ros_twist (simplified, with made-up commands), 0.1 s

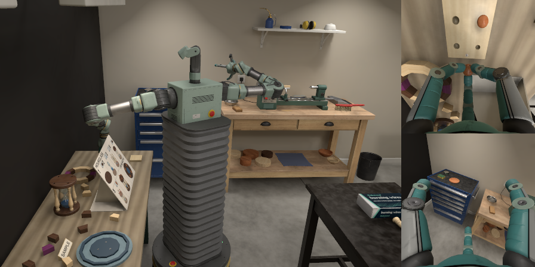R 386 -514 586, 96 -19 -19, -24 -92 -30, 142, tips 0 -82 147, 71 41 147, -71 41 147. L 379 432 72, 0 0 -100, 7 -100 0, 13, tips 0 14 146, 13 -7 146, -13 -7 146. Base. Camera -1510 1017 1014, 76 -53 -37, -56 -83 4

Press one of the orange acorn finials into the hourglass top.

right_twist: {linear: {x: -0.004, y: 0.005, z: 0.003}, angular: {x: 0.00, y: 0.00, z: 0.00}}
right_gripper: {position: 0.142}
right_thumb: {thumb_x: 0.000, thumb_y: 0.000, thumb_z: 0.000}
right_index: {index_x: 0.000, index_y: 0.000, index_z: 0.000}
right_middle: {middle_x: 0.000, middle_y: 0.000, middle_z: 0.000}
left_twist: {linear: {x: -0.119, y: 0.184, z: 0.092}, angular: {x: 0.01, y: 0.00, z: 0.19}}
left_gripper: {position: 0.000}
left_thumb: {thumb_x: 0.000, thumb_y: 0.000, thumb_z: 0.000}
left_index: {index_x: -0.010, index_y: 0.001, index_z: -0.010}
left_middle: {middle_x: 0.000, middle_y: 0.000, middle_z: 0.000}
cmd_vel: {linear: {x: 0.000, y: 0.000}, angular: {z: 0.00}}
